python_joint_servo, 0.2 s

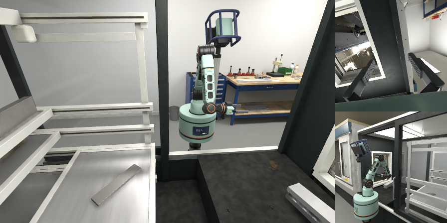R joints 11 24 6 130 80 88 28, 418 191 473, -4 100 -7, -100 -4 4, 80. Torso joints 288. Camera 1385 -369 939, -90 6 -43, 7 100 -1
arm.servo_j([0.193, 0.418, 0.108, 2.275, 1.401, 1.528, 0.488])
arm.gripper.move(0.080)
torso.move(0.288)

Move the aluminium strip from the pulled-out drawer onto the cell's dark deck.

arm.servo_j([0.194, 0.423, 0.109, 2.275, 1.400, 1.526, 0.484])
torso.move(0.264)
